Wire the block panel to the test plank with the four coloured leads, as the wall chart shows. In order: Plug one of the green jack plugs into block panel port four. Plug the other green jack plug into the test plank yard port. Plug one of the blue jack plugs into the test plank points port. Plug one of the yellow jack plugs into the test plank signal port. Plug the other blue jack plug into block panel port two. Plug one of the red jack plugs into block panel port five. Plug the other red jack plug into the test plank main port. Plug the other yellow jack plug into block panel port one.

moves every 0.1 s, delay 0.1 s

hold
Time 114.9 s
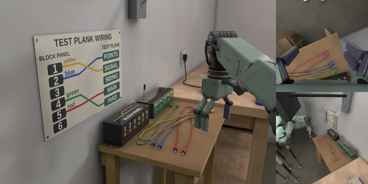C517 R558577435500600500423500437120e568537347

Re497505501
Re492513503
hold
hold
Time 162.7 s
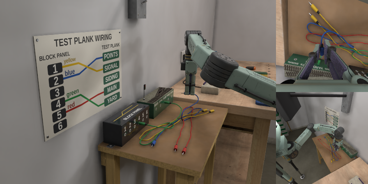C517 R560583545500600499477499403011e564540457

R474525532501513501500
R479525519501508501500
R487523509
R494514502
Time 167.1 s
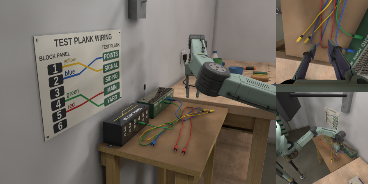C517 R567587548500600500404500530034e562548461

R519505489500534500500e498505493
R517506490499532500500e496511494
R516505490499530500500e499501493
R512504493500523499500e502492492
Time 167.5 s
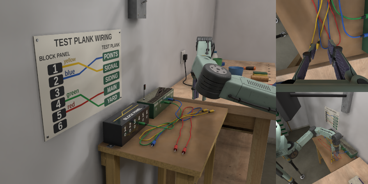C517 R574589544499600500429499570034e561549457

R508502495500515499500e502492494
R503501498500507500500e501496497
hold
R500500500
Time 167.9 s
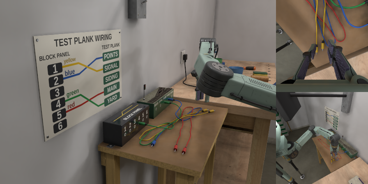C517 R577590542500600500444500583034e562547455

hold
R502502501500500500483
R512508509
R522516518500501500500
R524523520500502500500
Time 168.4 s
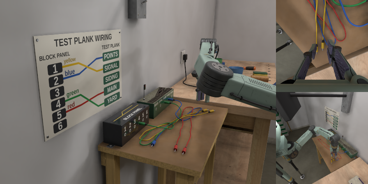C517 R579591544500600500444500583027e562547456

R521526517500502500500
R513526510e499510512
R505523504e499507504
R498514499
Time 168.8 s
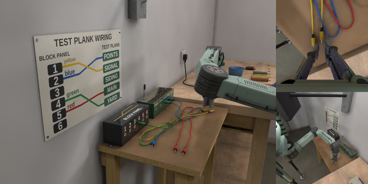C517 R587601551500600500446500584017e561551465

R495505496
R491500493
R488500491
R486500491
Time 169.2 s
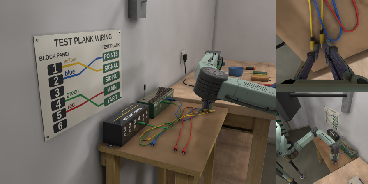C517 R586605549500600500446500584017e561553463

R486500491
R487500492
R490500493
R494500496
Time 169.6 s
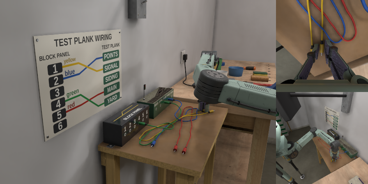C517 R580605546500600500446500584017e560554458

hold
hold
R500500500500500500483
hold
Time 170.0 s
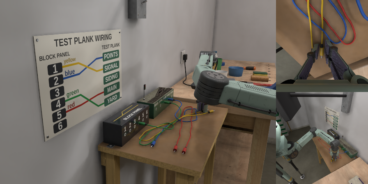C517 R579605545500600500446500584017e560554456

hold
hold
hold
hold
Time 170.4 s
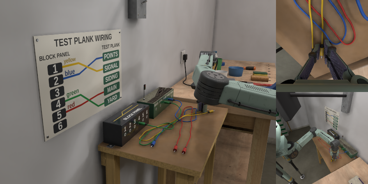C517 R579605545500600500446500584011e560554456

hold
hold
hold
hold
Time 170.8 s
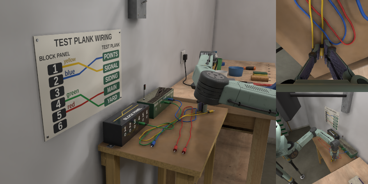C517 R579605545500600500446500584011e560554456

R500489500500495500500
R500477500500488500500e504483501
R498468502500480500500e506476502
R496468505500475500500e507477505
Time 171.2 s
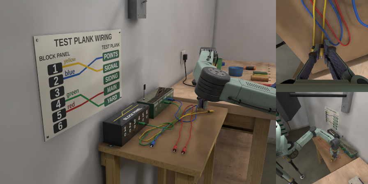C517 R579599545500600500437499577011e561551456

R493475509500471499500e506483508
R490485512500469500500e506486510
R489494514500468500500e505488511
R488498515500467500500e505490512
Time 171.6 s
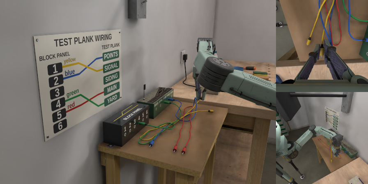C517 R575590548500600500410500545011e563544459

R488500515500468500500e504493513
R487501516500467500500e505493513
R487500516500467500500
R487500515500468501500
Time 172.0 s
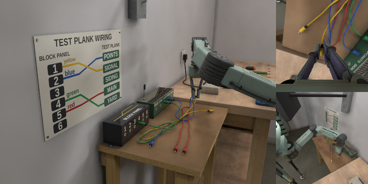C517 R570590555501600500400501499011e565540465

R488500515500468501500
R487500516500467501500
R487500516501467500500e500509516
R487500516501468500500e501508515
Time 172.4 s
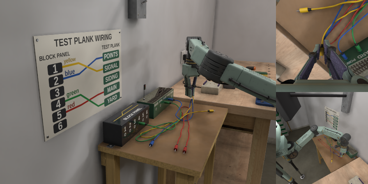C517 R565590561500600499411500454011e567539471

R488501515500468500500e503504515
R488500516500468501500e506498517
R488504515500470501500e506498515
R487509514500473500500
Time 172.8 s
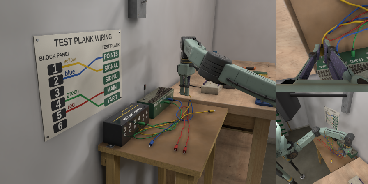C517 R560590568500600500440500420011e568541478

R489515511501483500500
R492518506
R495512502
R498505500500500500500
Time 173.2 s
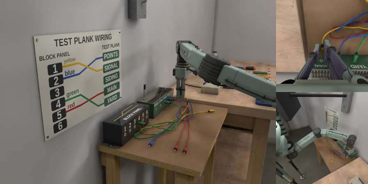C517 R555596571500600500458500409011e569543482

R500500500
hold
hold
hold
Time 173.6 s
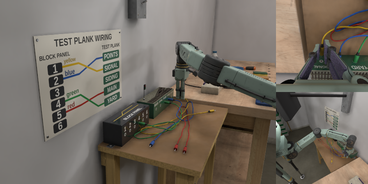C517 R555597571500600500458500409011e568544482

hold
R497499502500499500500
R494499504
R493499504
R493500504
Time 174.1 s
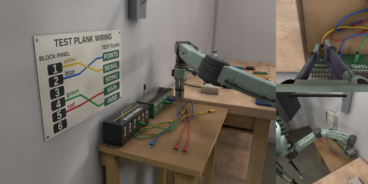C517 R554596572500600500458500409011e569545483

R493500504
R491500504
R488500506501500502500
R487500506502500503500
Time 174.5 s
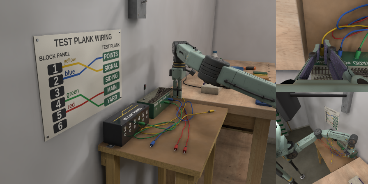C517 R551596574501600500458500409011e569546486

R489500505
R493500503
R497500501501499501500
R501499500500499500500e501495498
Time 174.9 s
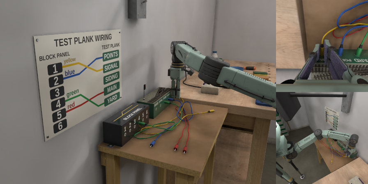C517 R550597574500600500458500409011e570546487

R501499499500500500500
R501499499
hold
hold
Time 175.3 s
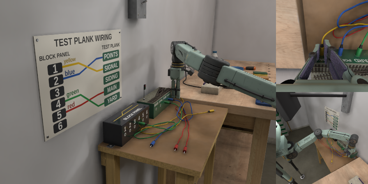C517 R550597574500600500458500409011e570545487

R501499499500500500511
hold
hold
hold
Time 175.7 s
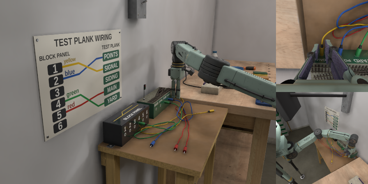C517 R550596574500600500458500409021e570545486

hold
hold
R500494498500499500512
R501482494500497500500
R497477481500492500500
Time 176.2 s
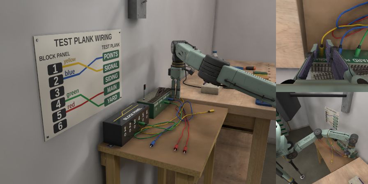C517 R550595574500600500459500409024e570545486

R491482464500485500500e493485466
R483490449500479499500e490485451
R481491442500475499500e491487443
R481492440500474499500e489499446
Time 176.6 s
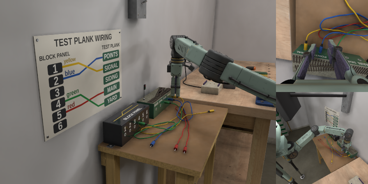C517 R546588558500600501481501402034e567539473

R481493440499474500500
R479495438499473500500
R480495439499473499500
R480496438500473499500
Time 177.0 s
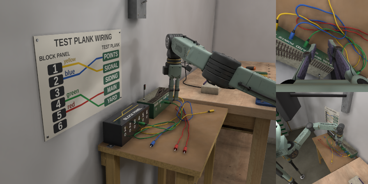C517 R538585533499600500519501402034e565538450

R480499440500474499500e505505452
R480501440499474500500e507506454
R480503440499474500500e511503456
R480504440499474500500e514500458
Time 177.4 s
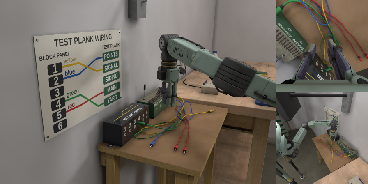C517 R530585508500600500554501416034e567539429

R479507439500473499500e516501460
R479509440500474499500e516502464
R480509441499474500500e516503467
R483507447499477500500e514502473
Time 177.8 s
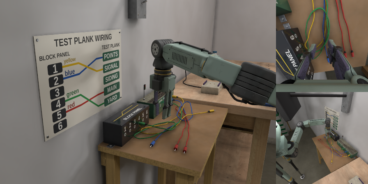C517 R521588483500600501582500442034e574539412

R485507456499481500500e512501480
R488506467500486500500
R492503479500490500500
R496501487
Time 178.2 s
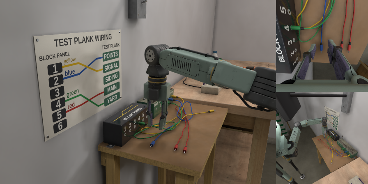C517 R516590466500600501594500465034e579540403

R499500495499498500500
hold
R500500501
hold
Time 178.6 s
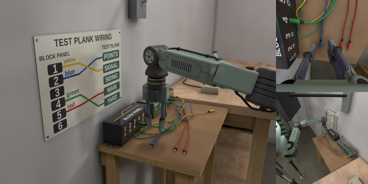C517 R515590464500600500595500468034e580541402

R499507500500501500487
R498519500500502500500
R498527499500503500500
R498529499e498512496
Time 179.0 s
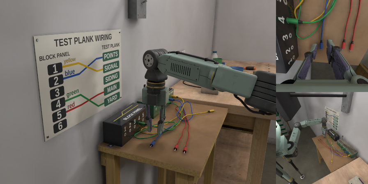C517 R515595464500600500594500466024e579542401

R498524499500502501500e498510497
R499519500e499508497
R500511500e500504498
R500505500
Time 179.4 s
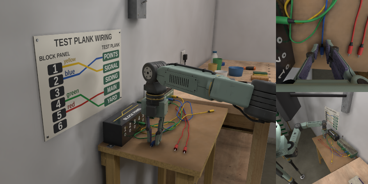C517 R514604463500600500593500464021e578547400

hold
hold
R500500500500500500480
hold
hold
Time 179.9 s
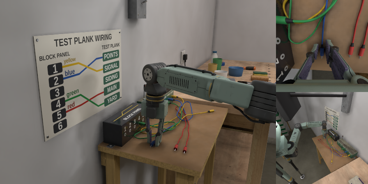C517 R514605463500600500593500464019e578547400

hold
hold
hold
hold
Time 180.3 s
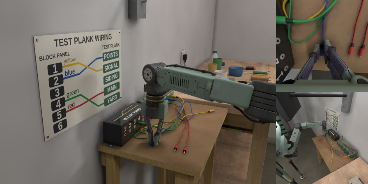C517 R514605463500600500593500464011e578547400

hold
hold
hold
R500488500500504500500
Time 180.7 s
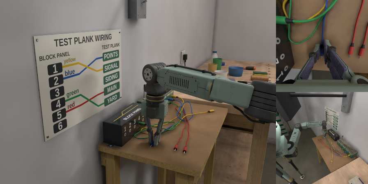C517 R514605463500600500593500464010e578547400

R500476500500510500500
R499469500500518500500
R497471500500524499500e499491506
R496479500500528499500e498495506
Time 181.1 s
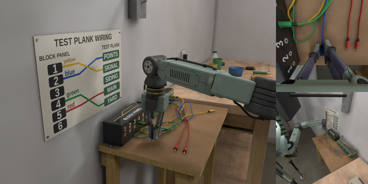C517 R514597463499600500587501451010e579545400

R495487500500531500500e497501504
R494493500500532500500e496504504
R493496500500531500500e495503505
R494498500500531500500
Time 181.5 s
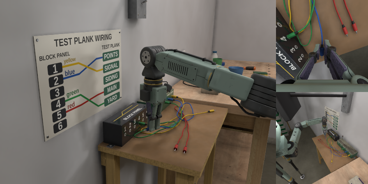C517 R512591463500600500559500420010e577545403

R494500500500532501500
R494500501500532501500
R493501501500532500500e495505505
R493501500499532500500e496503505
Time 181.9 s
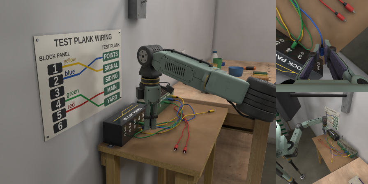C517 R509590463500600500518500402010e575548404

R493502500499532500500e497504504
R493505501500531500500e496506504
R492508502500527500500
R492513502500517501500
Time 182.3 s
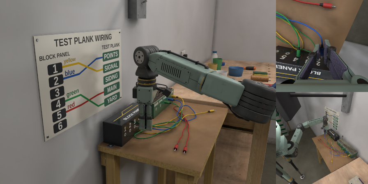C517 R507591464500600500473500404010e573549406

R493516502500508501500
R496512502
hold
hold
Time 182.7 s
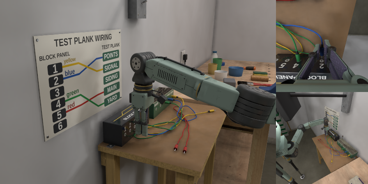C517 R504597464500600500458500409010e572553407

hold
R497500501500500499500
R494500502
R493500503
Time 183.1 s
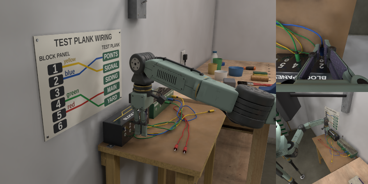C517 R503597465500600500458500409010e571553408

R493500503
R492500504
R491500505
R488500505501500502500
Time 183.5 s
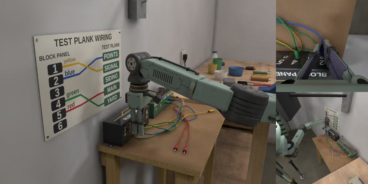C517 R500597466501600500458500409010e570553411

R487501506501500503500
R489501505
R493501503
R497500501501500502500
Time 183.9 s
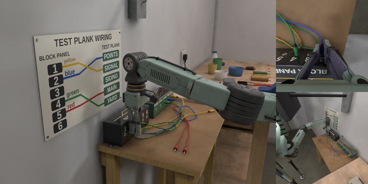C517 R498597467501600500458500409010e568554414

R501500499500500501500e503495496
R502500499
R502500499500500500500
hold
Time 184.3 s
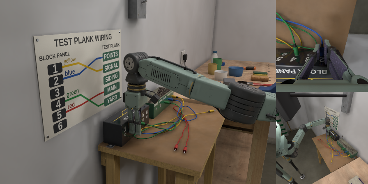C517 R498597467500600500458500409010e569553413

hold
R501499499500500499512
hold
hold
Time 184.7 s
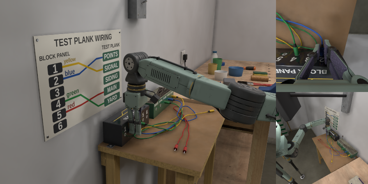C517 R498597467500600500458500409013e569553413

hold
hold
hold
R502494499500499500512
R506483498500496500500
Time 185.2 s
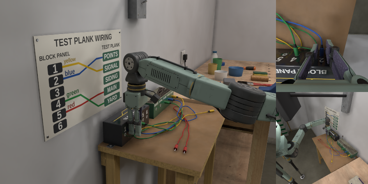C517 R498596467501600500458500409023e569553413

R512478497500489500500
R520482495500479500500
R525489493500472500500e514489480
R526493493500469500500e516489479
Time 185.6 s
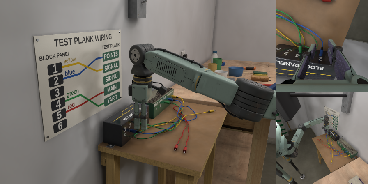C517 R505589465500600500478500402035e571549410

R527494493500467500500e516489480
R527496493500468499500e516492481
R527498493500468499500e517492481
R527500493500468499500e517492482
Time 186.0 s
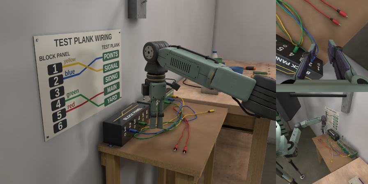C517 R516587462500600500524500403035e578545401

R528502493500468500500e518492482
R528505493500468500500e519493482
R527506493500469499500e519492484
R525506494501471499500e518492486
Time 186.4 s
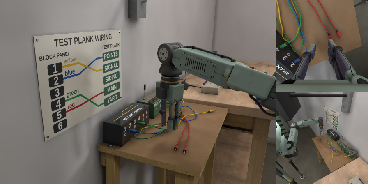C517 R527588459499600500564500424035e586542394

R520506495501477499500
R514505496500483500500
R508503497500490500500
hold
